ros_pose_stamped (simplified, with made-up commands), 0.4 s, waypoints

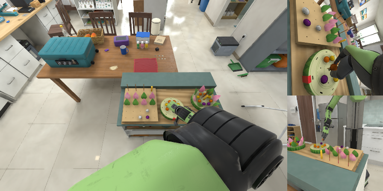R 314 -410 122, 7 -43 -90, 98 21 -3, 13, tips 15 27 124, 15 66 125, 7 45 63, -10 42 56. Base. Head -28 58. Camera 111 -33 896, 47 -25 -85, -47 -88 0
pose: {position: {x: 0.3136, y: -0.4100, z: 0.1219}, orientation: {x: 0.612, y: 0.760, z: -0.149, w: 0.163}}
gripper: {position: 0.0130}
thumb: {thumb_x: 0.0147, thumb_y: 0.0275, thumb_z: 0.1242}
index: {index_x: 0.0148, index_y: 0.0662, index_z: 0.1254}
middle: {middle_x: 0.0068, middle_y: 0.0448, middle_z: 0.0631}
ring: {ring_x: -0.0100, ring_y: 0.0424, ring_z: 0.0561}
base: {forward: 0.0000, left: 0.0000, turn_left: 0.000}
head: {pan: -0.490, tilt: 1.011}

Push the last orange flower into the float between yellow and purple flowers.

pose: {position: {x: 0.3034, y: -0.4801, z: 0.1037}, orientation: {x: 0.660, y: 0.721, z: -0.145, w: 0.153}}
gripper: {position: 0.0000}
thumb: {thumb_x: 0.0158, thumb_y: 0.0414, thumb_z: 0.1205}
index: {index_x: 0.0169, index_y: 0.0516, index_z: 0.1215}
middle: {middle_x: 0.0068, middle_y: 0.0446, middle_z: 0.0632}
ring: {ring_x: -0.0108, ring_y: 0.0430, ring_z: 0.0553}
head: {pan: -0.485, tilt: 1.012}
